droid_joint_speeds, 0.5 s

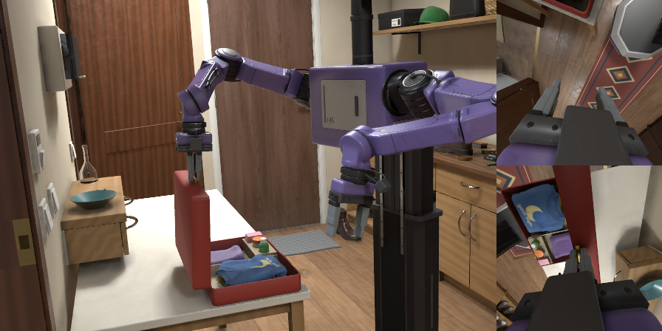R joints 116 26 58 86 -45 -83 0, 565 -121 309, 8 -2 -100, 96 -26 8, 8. L joints 53 87 105 142 -94 -82 -11, 353 264 202, 21 -5 -98, -97 8 -21, 70. Torso joints 808. Base. Camera 1125 1206 619, -47 -86 -20, -87 49 -7

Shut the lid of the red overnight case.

[0.06, 0.03, -0.03, 0.15, -0.12, 0.08, 0.10, 0.95, 0.00, 0.01, 0.00, 0.01, 0.00, 0.00, 0.00, 0.25, 0.000, 0.000, 0.000, 0.000]
